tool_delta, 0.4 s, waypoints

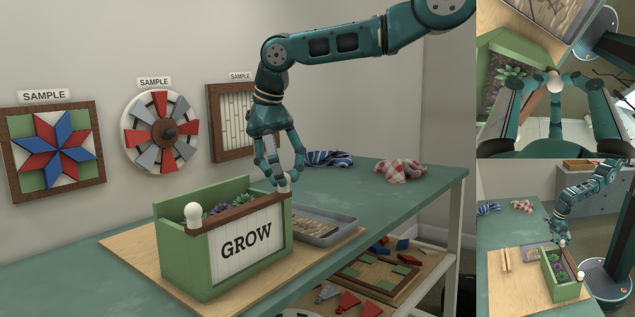R 78 188 684, 19 96 -19, 69 -27 -68, 25, tips 0 -21 154, 17 10 153, -18 11 153. Base. Camera 361, -1 21 98, 100 7 0

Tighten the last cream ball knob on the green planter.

R500501501500473597483t500516492i483490490m519489489 B500500500
